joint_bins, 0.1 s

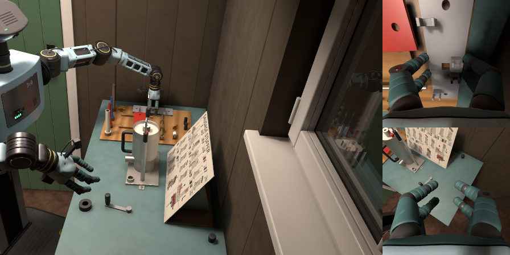R joints 83 74 -57 98 -70 75 -114, 535 -289 1147, 46 54 -71, 76 -64 0, 28, tips 19 -22 131, 19 22 131, -19 22 131, -19 -23 131. L joints 84 73 -116 49 -70 65 80, 412 646 805, 0 0 -100, -30 95 0, 59, tips 19 37 130, 19 -38 131, -19 -38 131, -19 37 131. Torso joints 679. Base. Camera 918 -950 1870, -14 81 -57, 96 26 13

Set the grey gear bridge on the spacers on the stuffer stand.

128 128 128 128 128 128 128 65 128 128 128 128 128 128 128 128 128 128 128 128 133 131 129 131 124 132 130 100 128 128 128 128 128 128 128 128 128 128 128 128 128 128 128 128
